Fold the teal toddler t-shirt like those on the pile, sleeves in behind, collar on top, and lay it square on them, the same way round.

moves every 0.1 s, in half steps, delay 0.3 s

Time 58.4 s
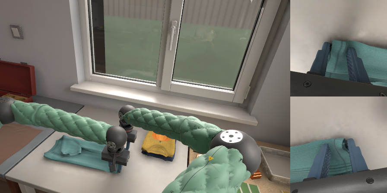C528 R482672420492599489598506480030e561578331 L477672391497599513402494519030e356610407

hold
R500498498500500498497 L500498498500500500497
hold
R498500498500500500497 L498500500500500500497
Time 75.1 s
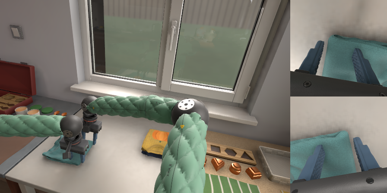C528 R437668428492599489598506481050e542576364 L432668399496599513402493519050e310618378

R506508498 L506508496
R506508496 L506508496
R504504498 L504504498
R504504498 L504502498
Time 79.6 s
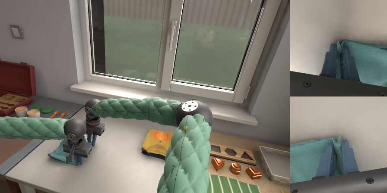C528 R440670428491599489598506480012e543577364 L434670398495599513402493519008e312619379

L500500498500500500506
L500500498500500500506
hold
R502504498500500498497
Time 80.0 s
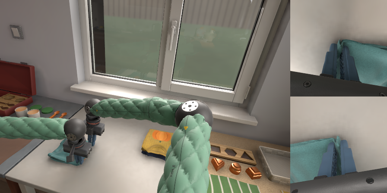C528 R440670428491599489598507481008e544577364 L434670398495599513402493519008e312619379

R502502498500500498506
R502504496500500500506
hold
L502500498
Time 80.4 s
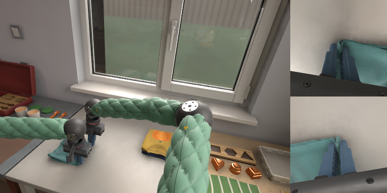C528 R440670428491599489598507481007e543577364 L434670398495599513402493519008e312619379

hold
R502502496500500498500
R500500496 L500498498
R500496498 L500494498
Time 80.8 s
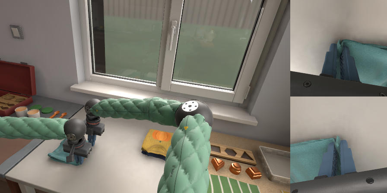C528 R440670428491599489598507480008e544577364 L434670398495599513402493519008e312619379

R498488498 L498486498
R496478498 L496476498500500498500
R494466499500500498500 L496466498
R494460499 L496460498500500498500
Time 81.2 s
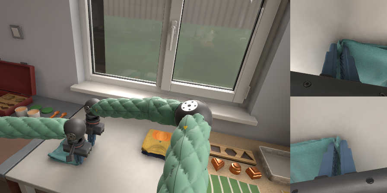C528 R440669428491599489598506480007e543576364 L434670398495599513402493519008e312619379

R494454499500500498500 L494454499
R496450498 L494450499500500498500
R496450498500500498500 L496448498e496480498
R498448498e486500505 L498448498e498478498
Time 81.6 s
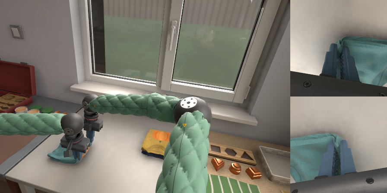C528 R438661428493599488598505480007e542572363 L432661399497599513402495519008e310616378

R498448498500500498500e480486502 L500450498498500498500e500482500
R500448500500500498500 L500450498
R500450498 L500450498500500498500
R502450498500500498500 L502448498
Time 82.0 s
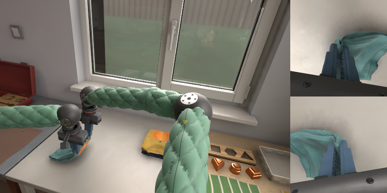C528 R437652428494599488598503480007e541567362 L432652399498599513402496519008e309611377

R506448498 L506448498500500498500
R506448498500500498500 L506448498
R506448498500500498500 L506448498500500498500
R506446498500500498500 L508448495
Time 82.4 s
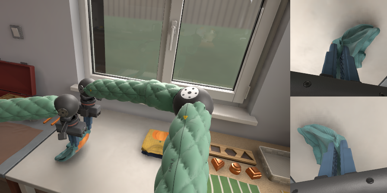C528 R437640428496599488598502480007e540562360 L432640399500599512402498519008e310607377

R508450495500500498500 L508452495500500498500
R510456495500500498500 L510456495e506482503
R508464497 L510462497500500498500
R506470498500500498500 L508470497
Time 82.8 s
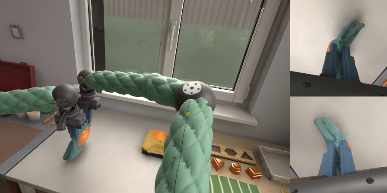C528 R438631428497599488598501480007e540557358 L433631398501599512402499519008e311602378

R504480498 L506480498
R504486498 L504486498
hold
hold
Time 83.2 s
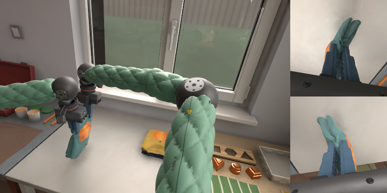C528 R439625428498599488598499480007e540555357 L434625398502599512402500519008e312599378

hold
hold
hold
hold
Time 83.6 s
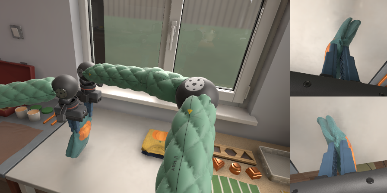C528 R440625428498599488598499480007e540554356 L434625398502599512402500519008e312598378

hold
hold
hold
hold
hold
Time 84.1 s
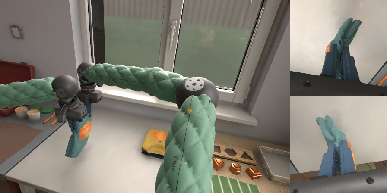C528 R440625428498599488598499480007e540554356 L434625398502599512402500519008e312598378

hold
hold
R506496496 L504496496500502500500
R510496495500502500500 L508494495
R520494494500506500500 L514494495500506500500
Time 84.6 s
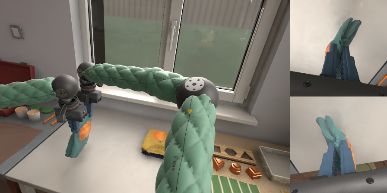C528 R440625428498599488598499480007e540554356 L434625398502599512402500519008e312599378

R527492492500508500500e512502497 L522494494500508500500
R537492489500510500500e521498492 L527492492500510500500
R545490488500514500500 L533490489500514500500
R557488487500518500500 L539490489500518500500
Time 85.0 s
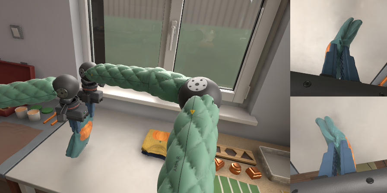C528 R443624427498599488597499477007e543553355 L437624398503599512403500523008e314598379

R563488485500520500500 L545490490500520498500
R571488482500522498500 L549490490500522498500
R579488481500524498500 L553488489500526498500
R585486479500526498500 L557488491500528498500
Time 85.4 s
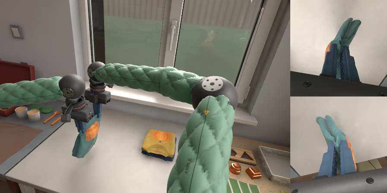C528 R456622424496599488593499463007e552551350 L446623396505599511407501536008e321598383

R585488479498528496500e549494468 L560488493500528496500
R583488479498530496500e545494466 L560488493498528496500
R579488479498528496500e542498470 L556488495498528496500
R581488479498528496500e543500468 L554488497498530496500
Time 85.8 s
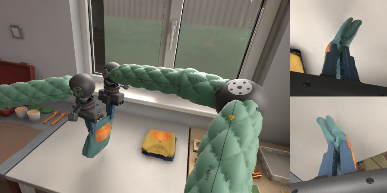C528 R471621421496599488585498448007e565548341 L456621395508599509414502552008e331598387

R579488481496530496500 L554490499498530496500
R575488482496530494500 L554492499498530496500e546508516
R571490482496528494500 L550492502496528496500
R569488482496528494500 L549490504496528494500
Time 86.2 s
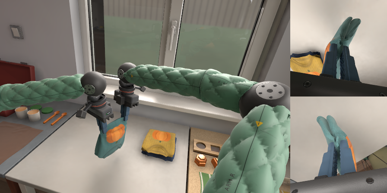C528 R488619417495599487572494431007e576546332 L468619395512599505427506569008e341599391

R567492482494528495500 L547492506496528494500
R563492483494530495500 L547492508494528495500
R561492483494530495500e521500482 L547492508492530495500
R559492483492530495500e517500485 L545492510492530495500
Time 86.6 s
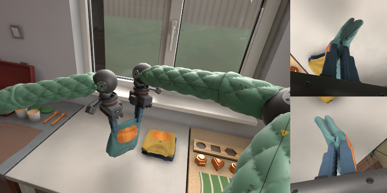C528 R504617413496599484554488417007e584545324 L480618396516599498445511583008e350600394

R555492485492528497500e515504489 L541494511494530497500
R553494486492528497500 L539496513492528497500
R549494488490528495500 L539496515492528497500
R549494488490530495500 L540496517490530495500
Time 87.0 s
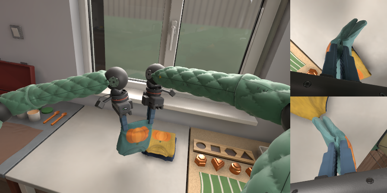C528 R516617410495598480537483409007e589544317 L488617398517598489463517591008e360602396

R545494488488530497500 L538496517490528497500
R541496489488530497500 L536496517488528497500
R539496491488528497500 L536496519488528497500e554492503
R535496491488528499500e515526507 L532498519488528499500e550476502
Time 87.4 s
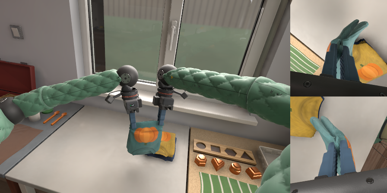C528 R526616408492596474516475405007e593544313 L497617402516596478483525595008e371605398

R529496492488526499500e521542512 L530496518490526499500e554482499
R526498494488524499500 L528498518490524499500e552484500
R524500496490520501500 L523500516490522501500e550478498
R516496497492518501500 L515498515492518501500e542474496
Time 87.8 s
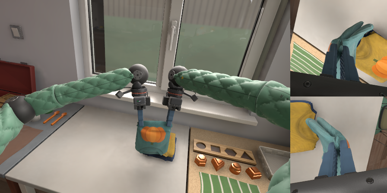C528 R535616406487593466495465406007e597548311 L506617407511593465504535594008e381601398

R511496493492516501500 L513496511494514501500e540482497
R510496495494512501500 L511496509494512501500e538488497
R508498497496510500500 L508496505496510500500e534490497
R504498498496506500500 L504498504498506500500e526494498
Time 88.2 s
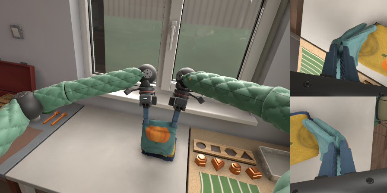C528 R539616406482591463485460410007e599550310 L509617410506591459514540591008e388596398

R500496498498504500500 L502498502498504500500e520506498
hold
R498496498
hold
